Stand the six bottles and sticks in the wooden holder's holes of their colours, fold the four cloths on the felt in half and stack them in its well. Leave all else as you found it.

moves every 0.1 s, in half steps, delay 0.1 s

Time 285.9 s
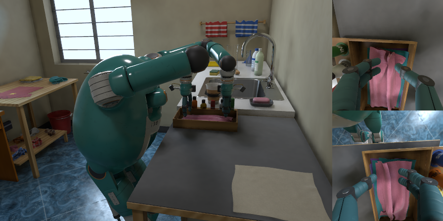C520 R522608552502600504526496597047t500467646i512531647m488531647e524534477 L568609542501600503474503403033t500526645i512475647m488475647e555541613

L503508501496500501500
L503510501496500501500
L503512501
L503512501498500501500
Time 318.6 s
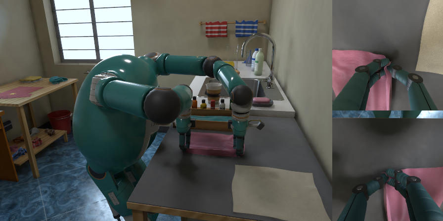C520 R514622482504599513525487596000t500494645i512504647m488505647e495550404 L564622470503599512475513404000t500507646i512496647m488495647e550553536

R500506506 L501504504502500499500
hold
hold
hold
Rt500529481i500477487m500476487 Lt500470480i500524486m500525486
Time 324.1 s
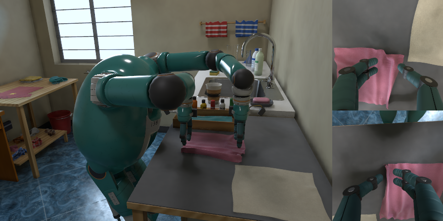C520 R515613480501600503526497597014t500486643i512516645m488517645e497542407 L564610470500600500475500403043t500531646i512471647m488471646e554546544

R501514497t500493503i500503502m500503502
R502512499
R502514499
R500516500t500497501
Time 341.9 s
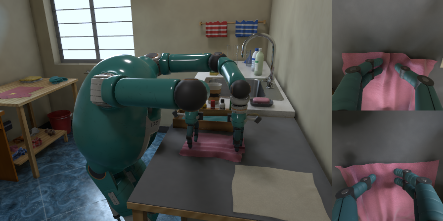C520 R523622498501600502530498595038t500465646i512520646m488521647e514549425 L567623484500600501469501405023t500523646i512483647m488483647e560552557

Ri500495500m500499499 Lt500495500i500505500m500505500
Rt500501500i500495500m500499499 Lt500495500i500505500m500505500
Lt500495500i500505500m500505500
Ri500495500 Lt500494500i500505500m500505500
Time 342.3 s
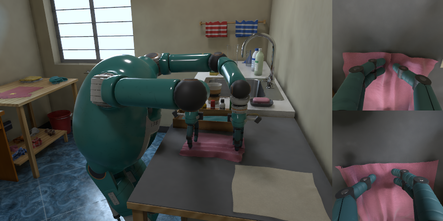C520 R523622498501600502531498595034t500466645i512515647m488520647e514550424 L567623484500600501469501405013t500519646i512489647m488488647e560551557

Ri500495500 Lt500494500i500506500m500505500
Ri500494500 Lt500493499i500506500m500505500
Rt500502500i500498499m500499500 Lt500499499i500506500m500506500
Rt500506499i500496498m500496499 Li500506500m500506500
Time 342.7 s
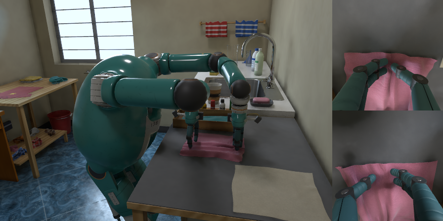C520 R523622498501600502531498595035t500465646i512513647m488520646e514550424 L567623485500600501469501405004t500514646i512494647m488493647e560551557

Rt500510498i500494497m500494498 Lt500498499i500503499m500504499
Lt500493498i500503498m500503498
Rt500509499i500496499m500496499 Lt500490497i500505497m500505497
Ri500497500 L501502497500500500500t500489497i500507497m500506497
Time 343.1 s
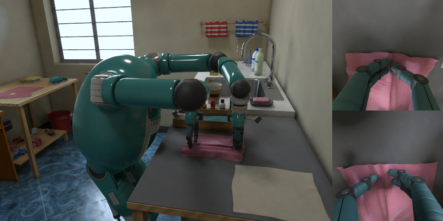C520 R523622497501600501531498595025t500469645i512508645m488515645e514550424 L567623485501600502469502405000t500514646i512496647m488496647e560551557

Rt500507499m500498500 Lm500505497
Rt500507499i500497500m500498500 Lt500492497
Rt500507499m500497500 Lt500492496m500506497
Ri500497499 L500502500
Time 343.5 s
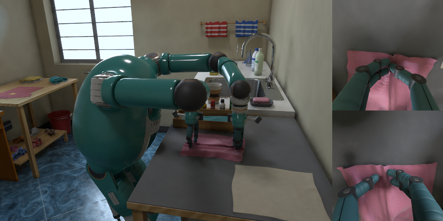C520 R523623497501600501531498595019t500473644i512505645m488513645e514550424 L567623485501600502470502405000t500511645i512497647m488496646e560551557

Rt500506499m500497500 Lt500492497
Rt500506499i500497500
Ri500498500m500498500
Rt500505499i500498500m500498500
Rt500505499i500498499
Ri500498500m500498500
Rt500504500i500498500m500498500
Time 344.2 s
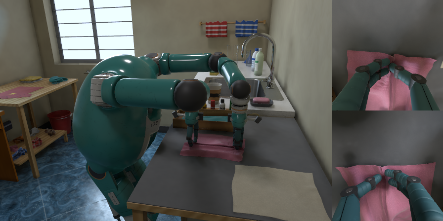C520 R523623497501600502531498595008t500479644i512501644m488507645e514550424 L567623485501600502470502405000t500511645i512497647m488496646e560551557

Rt500504500i500498500m500498500
Ri500498500m500498500 L500504500
R501504502t500505499i500498500m500498500
Ri500497500m500498500
Rt500505499m500498500
Rm500498499
Rt500505499i500498499m500498499
hold
Ri500498499
Rm500499500
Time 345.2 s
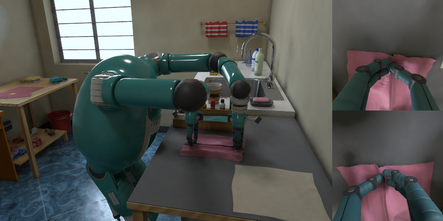C520 R523623497501600502531498595001t500482644i512497644m488503644e514550424 L567623484501600502470502405000t500511645i512497647m488496646e560551557

hold
Rt500506498i500496498m500497499 Lt500490496i500508496m500508497
Rt500513495i500491496m500493497 Lt500484492i500513493m500513494
Rt500517493i500488494m500490495 Lt500480489i500516491m500516492
R500504500
Rt500515494i500488494m500491496
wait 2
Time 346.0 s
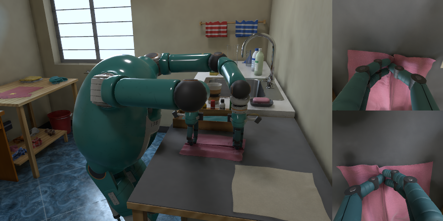C520 R523623498501600502530498595000t500486643i512497645m488500644e514550424 L567623485501600502469502405000t500510645i512498646m488497646e560551557

Rt500515493i500487493m500490495
Rt500516493
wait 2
R500502500 L500500500
R500498500 L500496500
R500494500 L502492499
R500490500 L502488499
R500488500 L500486500
R500486500e498484501 L500486500
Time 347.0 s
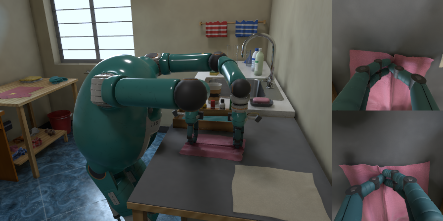C520 R523621498501600502531498595000t500487643i512497645m488499643e514549424 L567621485501600502469502405000t500510645i512498646m488497646e560550557

R500486500 L500486500
R497486499 L500486500
R497488499 L500488500
R500488500 L500488500
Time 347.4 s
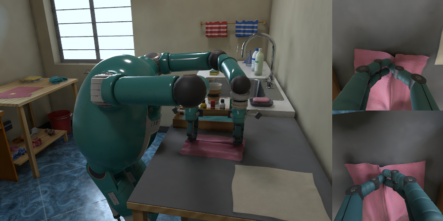C520 R523618498501600502531498595000t500487643i512497645m488499643e513546424 L567618485501600502469502405000t500510645i512498646m488497646e560548557

R500490500 L500492500
R500492500 L500494500
L502496499
hold
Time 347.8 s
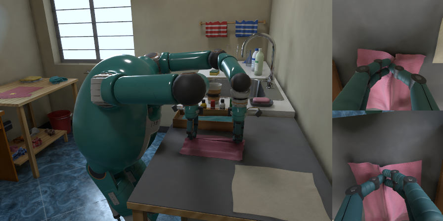C520 R523616498501600502531498595000t500487643i512497645m488499643e513545424 L567616485501600502469502405000t500510645i512498646m488497646e560548557

L500500500
hold
hold
R500496500 L500496500
R500490500 L500492500
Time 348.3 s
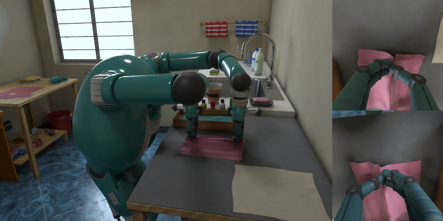C520 R523615498501600502531498595000t500487643i512497645m488499643e513545424 L567616485501600502469502405000t500510645i512498646m488497646e560547557

R500486500 L500488500
R500486500 L500484500
R500484500 L500482500
R500480500 L500480500
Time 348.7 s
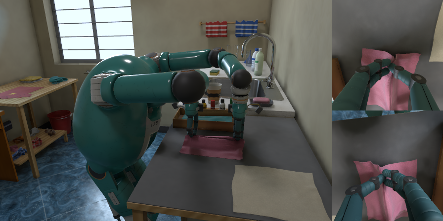C520 R523612498501600502531498595000t500487643i512497645m488499643e512543424 L567612484501600502469502405000t500510645i512498646m488497646e560546558

R500478500 L500478500
R500476500 L500476500
R500476500 L500476500
R500474500 L500474500
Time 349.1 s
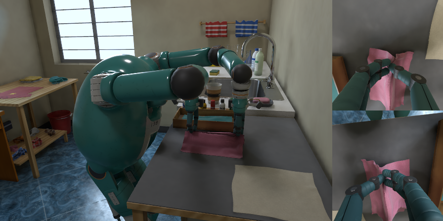C520 R523607498501600502531498595000t500487643i512497645m488499643e512540423 L567607485501600502469502405000t500510645i512498646m488497646e559543558

R500472500 L500472500
R500472500 L500472500
R501474502498502501500 L501472502
R501472502 L501472502
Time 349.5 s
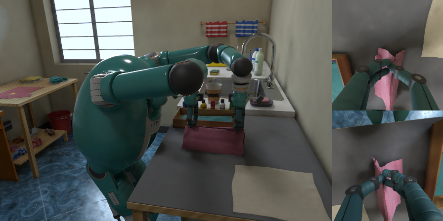C520 R523601498501600502531498595000t500487643i512497645m488499643e511536424 L567601485501600502469502405000t500510645i512498646m488497646e559540558

R501472502 L501472502498502501500
R501474502 L501474502
R501476504 L501476504
R501478504498500501500 L499478504
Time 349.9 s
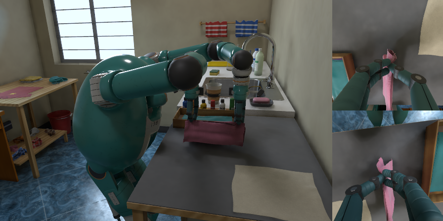C520 R523595498501600501531498595000t500487643i512497645m488499643e510533424 L567595485500600501468501405000t500510645i512498646m488497646e558537559

R500482506e499478511 L498480507
R498484511e502482512 L498482511
R498484511 L498486513498498501500
R497486510 L498488511
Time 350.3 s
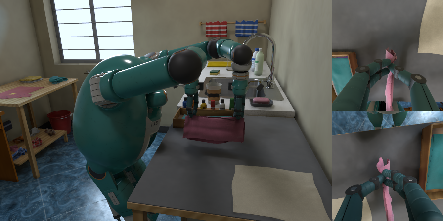C520 R523591500500600501531499595000t500487643i512497645m488499643e511530426 L567591487500600500469500405000t500510645i512498646m488497646e559535561

R497488510500498500500 L497488510
R497494510 L499492509
R498496505 L500496506
hold
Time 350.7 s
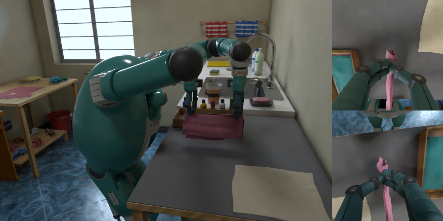C520 R522589502500600501531499595000t500487643i512497645m488499643e511528428 L566589489500600500469500405000t500510645i512498646m488497646e559534563

hold
hold
hold
hold
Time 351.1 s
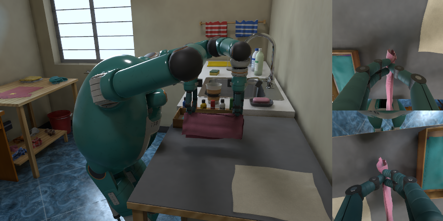C520 R522589502500600501531499595000t500487643i512497645m488499643e511528428 L566589489500600500469500405000t500510645i512498646m488497646e559534563

hold
hold
hold
hold
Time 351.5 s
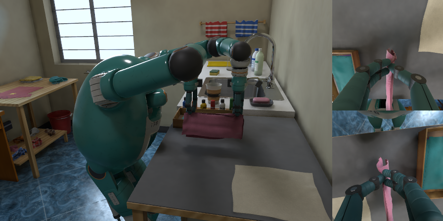C520 R522589502500600501531499595000t500487643i512497645m488499643e511528428 L566589489500600500469500405000t500510645i512498646m488497646e559534563

hold
hold
hold
hold
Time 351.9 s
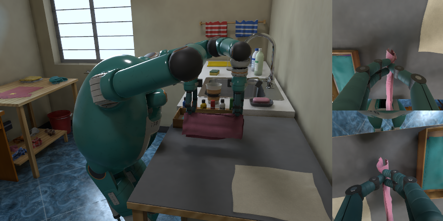C520 R522589502500600501531499595000t500487643i512497645m488499643e511528428 L566589489500600500469500405000t500510645i512498646m488497646e559534563

hold
hold
hold
hold
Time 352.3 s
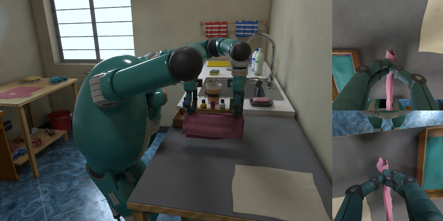C520 R522589502500600501531499595000t500487643i512497645m488499643e511528428 L566589489500600500469500405000t500510645i512498646m488497646e559534563

hold
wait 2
R500500506 L500500506
R500500513 L499500515500498500500
R500500519498498501500 L499500522
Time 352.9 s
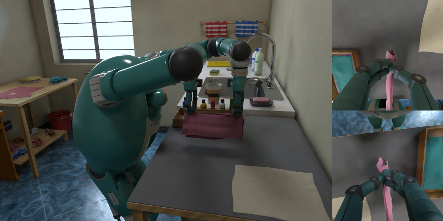C520 R522589503500600501531499595000t500487643i512497645m488499643e512528429 L566589490500600500469500405000t500510645i512498646m488497646e559534565

R499500522 L500500525500498500500
R498500526500498500500 L501500527
R499500528 L500500530500498500500
R498500530500498500500 L499500534
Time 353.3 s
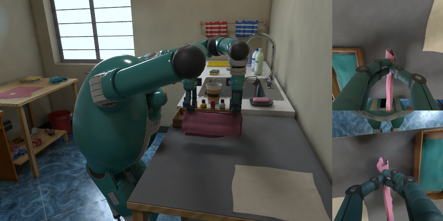C520 R522589508500600500529500596000t500487643i512497645m488499643e515528435 L566589496500600500471500404000t500510645i512498646m488497646e560534571

R496500531500498500500 L498500537500498500500
R495500534500498500500 L496500537501496502500e500492536
R495500534502498499500 L495500535
R494502532502498499500 L495502534
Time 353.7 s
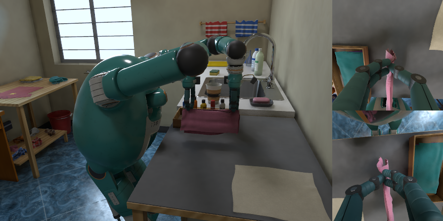C520 R521589515500600500528500596000t500487643i512497645m488499643e517527442 L566589504500600500473500404000t500510645i512498646m488497646e560533579

R494502532500498500500 L495504534500498500500
R492502532 L495502534
R491504530500498500500 L494502532
R492504526 L493504528
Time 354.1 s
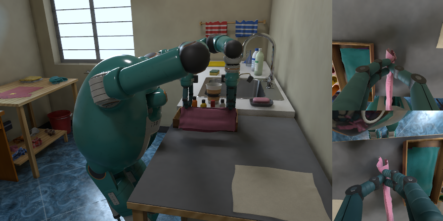C520 R520590522500600500527500596000t500487643i512497645m488499643e520527449 L564589511500600500474500403000t500510645i512498646m488497646e560533587

R494502521 L493504523
R495502516 L496502518
R496502514 L497502516
R496502508 L499502509500498500500
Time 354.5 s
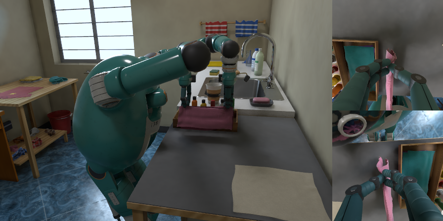C520 R518590526500600500526500597000t500487643i512497645m488499643e521527453 L563590516500600500474500404000t500510645i512498646m488497646e560533591

L499500503
R500500500
hold
hold
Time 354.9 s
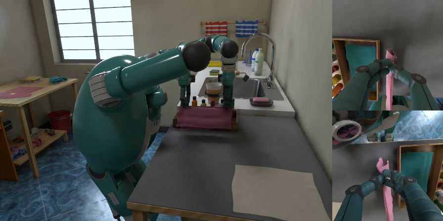C520 R518590527500600500526500597000t500487643i512497645m488499643e521527453 L563590517500600500475500403000t500510645i512498646m488497646e559533592

hold
R501502502 L501504502
R499506504 L499506504
R500508506 L500508506
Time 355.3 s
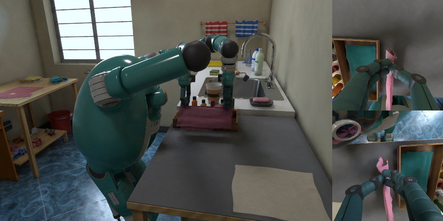C520 R518591528500600500526500597000t500487643i512497645m488499643e521528454 L563591517500600500475500403000t500510645i512498646m488497646e559533592

R500508506 L500508506
R501508508e500496506 L501508508
R499510509 L501510510
R499510511 L501510510
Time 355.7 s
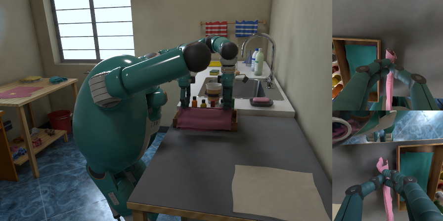C520 R518592529500600500526500597000t500487643i512497645m488499643e521527455 L563592519500600500475500403000t500510645i512498646m488497646e559534594

R499512511 L499512511
R501512510 L499512511
R502512512 L502512512
R501512515 L503512514
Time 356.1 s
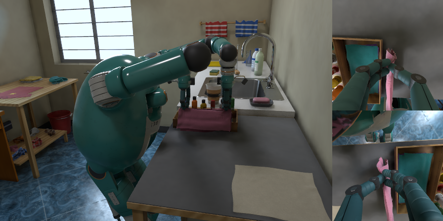C520 R518595531500600500526500597000t500487643i512497645m488499643e522529458 L563595521500600500475500403000t500510645i512498646m488497646e559536596

R501512515 L501512515
R501512515 L501514515
R501514516 L501514516
R502514518 L502512518
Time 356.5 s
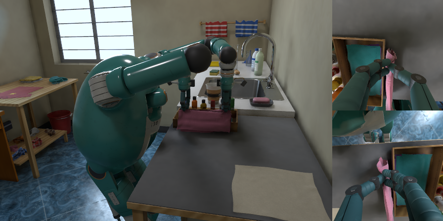C520 R519598535500600500526500597000t500487643i512497645m488499643e523531462 L563598524500600500475500403000t500510645i512498646m488497646e559537600

R500512519 L502512518
R502512518 L502514518
R502514518 L502514518
R502516518 L504514518
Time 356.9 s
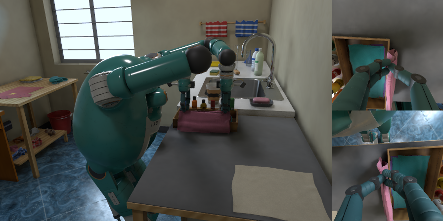C520 R519601539500600500526500597000t500487643i512497645m488499643e524533466 L564601529500600500475500403000t500510645i512498646m488497646e558538603

R504516518 L504514518
R504516518502500499500 L504516518502500499500
R504516518504500499500 L504516518504500499500
R504516518504500499500 L504516518504500499500
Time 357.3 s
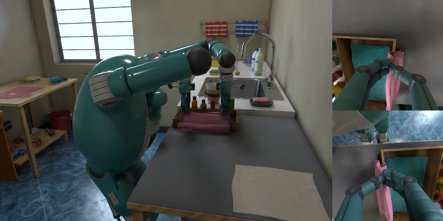C520 R520604543500600501526499597000t500487643i512497645m488499643e525535469 L565604533501600501475501403000t500510645i512498646m488497646e557540606

R504516518506500498500 L504516518504500499500
R505514520506500498500 L505516520504500501500
R505514520506500498500 L506514519506500500500
R505514520506500498500 L506514519506500498500
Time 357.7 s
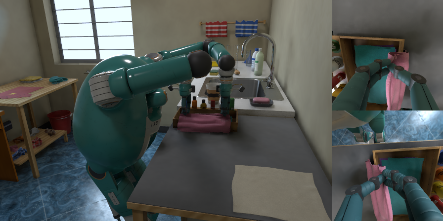C520 R521608547502600505526495596000t500487643i512497645m488499643e525538472 L566608537501600504475504403000t500510645i512498646m488497646e557541608

R505512520506500498500 L505512520506500498500
R505510520506500498500 L505510521508500497500e498494505
R505510521508500497500 L507510521508500497500
R505510521508500499500e500506506 L506510519508500497500
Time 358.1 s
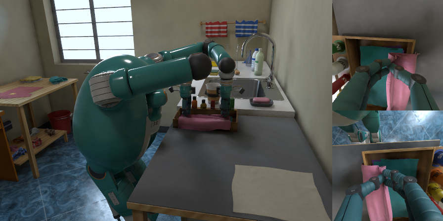C520 R522610552503600509526491596000t500487643i512497645m488499643e526540474 L567610541503600509475510404000t500510645i512499646m488497646e557541609

R506508519508500499500 L505510520508500497500
R505508520509500497500 L505508520508500497500
R505508520509500497500 L505506521508500499500
R505504520508498497500 L505504520508500497500
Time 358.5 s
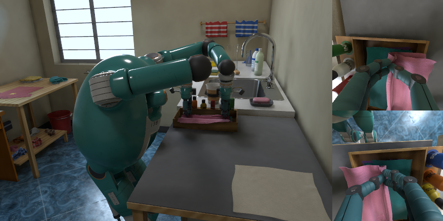C520 R523612556505599515526484595000t500487643i512497645m488499643e526542474 L568612546504599515475515404000t500510645i512499646m488497646e556541610

R505504520508500499500 L506504519509500497500
R505504520510500499500 L504504518510500499500
R506504517509500497500 L506504517508500497500
R503502516508500497500 L506502517508500497500
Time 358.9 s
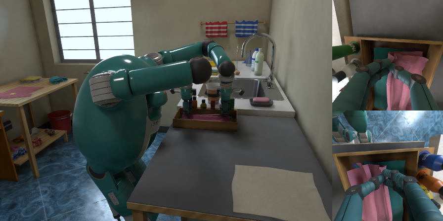C520 R525613561506597522525477594000t500487643i512497645m488499643e526544475 L569613550505598521475522406000t500510645i512499646m488497646e556541610

R504502518508500497500 L503502516508500497500
R504500518508500497500 L503500514508500497500
R503500516508500497500 L505500513508500497500
R503500514508500499500 L505500513508500497500
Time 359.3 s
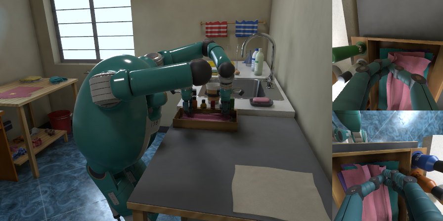C520 R526613565508596527524472593000t500487643i512497645m488499643e526545476 L570613554507596527476528407000t500510645i512499646m488497646e556541610

R502500512508500499500 L504500511508500499500
R504500511508500497500 L503500509508500499500
R503500509506500498500 L503500509506500498500
R501500508504500499500 L501498510506500498500
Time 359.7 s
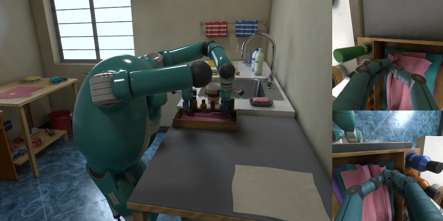C520 R526614567509594533524466591000t500487643i512497645m488499643e526547475 L571614556508594532476533409000t500510645i512499646m488497646e556541610

R501498510504500499500 L501498508
L501500504502500499500
hold
hold
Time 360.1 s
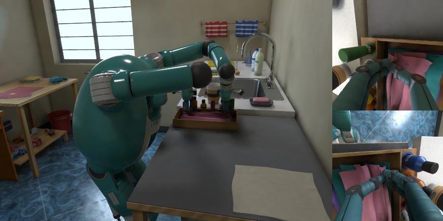C520 R527613569509593534524464590000t500487643i512497645m488499643e526547476 L571613558509593534476536410000t500510645i512499646m488497646e556541610

hold
R501502502508500497500 L501502502508500497500
R501504504514500497500 L501504504513500495500
R501508504516500497500 L503506503515500495500
R502508506516500497500 L502506506515500495500
